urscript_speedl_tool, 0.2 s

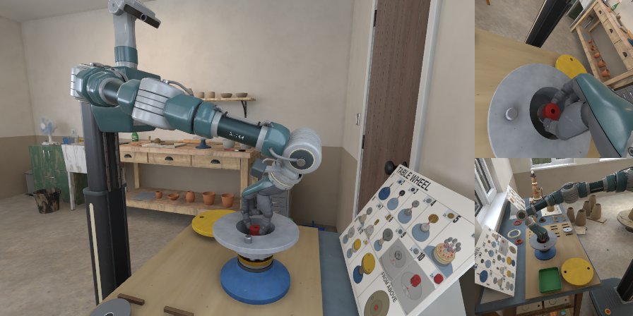R 45 255 521, -1 100 0, -65 -1 76, 14, tips 14 28 124, 15 68 125, 7 45 62, -10 42 56, -22 42 50. Base. Camera 400, 0 17 99, 100 -1 0

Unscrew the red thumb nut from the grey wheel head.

speedl(in_tool([0.002, 0.006, 0.003, 0.02, -0.01, 0.42]), a=5)
rq_move(254)
set_thumb([-0.006, -0.077, 0.024])
set_index([-0.011, 0.090, 0.030])
set_middle([0.000, 0.000, 0.000])
set_ring([0.000, 0.000, 0.000])
set_little([0.000, 0.000, 0.000])
set_base([0.000, 0.000, 0.00])
